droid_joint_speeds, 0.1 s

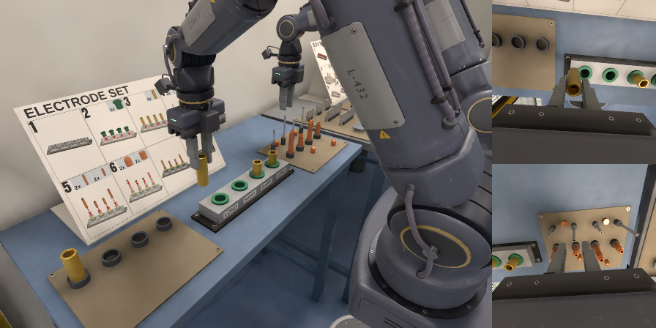R joints -10 38 -7 77 -17 67 11, 549 -206 142, 0 0 -100, 0 -100 0, 26. L joints 0 28 6 92 -26 64 18, 489 217 145, 0 0 -100, 0 -100 0, 25. Torso joints 528. Base. Camera 73 574 448, 55 -67 -50, -77 -64 0

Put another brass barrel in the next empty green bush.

[0.00, 0.00, 0.00, 0.00, 0.00, 0.00, 0.00, 0.76, -0.46, 0.12, 0.06, 0.17, -0.03, -0.09, 0.60, 0.90, 0.000, 0.000, 0.000, 0.00]
